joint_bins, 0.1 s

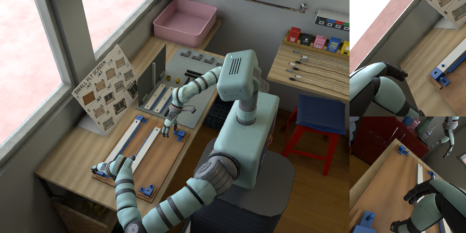R joints 41 58 -55 116 89 -58 0, 383 -123 72, -3 3 -100, 30 96 1, 45, tips 13 10 105, 18 67 105, 4 70 105. L joints 44 64 -49 114 54 -76 84, 516 252 130, 10 -1 -99, -99 0 -10, 81, tips 13 10 103, 18 -89 104, 3 -90 105. Torso joints 288. Base. Camera -80 824 1384, 28 -60 -75, -91 -42 0

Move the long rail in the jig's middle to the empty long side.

127 124 129 130 111 127 151 147 128 128 128 128 129 128 128 128 128 128 128 128 128 128 128 128 255 128 128 128 128 128 128 128 128 128 128 128 128 128
